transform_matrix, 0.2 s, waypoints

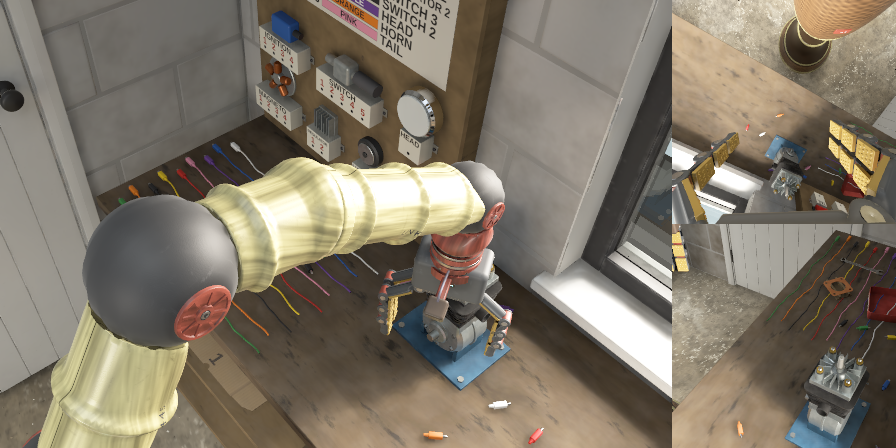R 464 -241 431, 0 0 -100, 0 100 0, 132. Base. Camera -157 -286 1306, 65 21 -73, 32 -95 2
matrix: -1.000 0.000 0.001 0.464 0.000 1.000 0.003 -0.241 -0.001 0.003 -1.000 0.431; gripper: 0.132
base: 0.000 0.000 0.000

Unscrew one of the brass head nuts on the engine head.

matrix: -1.000 0.000 -0.001 0.465 0.000 1.000 0.000 -0.240 0.001 0.000 -1.000 0.430
base: 0.018 0.014 0.000
